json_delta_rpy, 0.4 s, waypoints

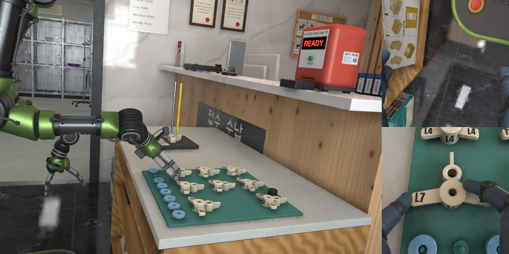R 490 -179 768, 71 -3 -71, 3 -100 7, 77, tips 0 -48 146, 12 29 146, -12 63 146. L 165 226 548, 24 2 -97, -97 -7 -24, 126, tips 0 75 145, 12 -74 147, -12 -74 147. Base. Camera 172 -1076 1118, 38 90 -21, 93 -36 9

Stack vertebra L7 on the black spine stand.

{"right": {"position": {"x": -1.1, "y": 2.6, "z": 0.0}, "grip": 0.49, "thumb": {"thumb_x": 0.0, "thumb_y": 25.5, "thumb_z": -3.6}, "index": {"index_x": 0.0, "index_y": -1.6, "index_z": -0.4}, "middle": {"middle_x": 0.0, "middle_y": -35.5, "middle_z": -0.2}}, "left": {"position": {"x": 0.2, "y": -0.2, "z": -0.3}}, "base": {"forward": 0.1, "left": 0.1, "turn_left": 0.0}}
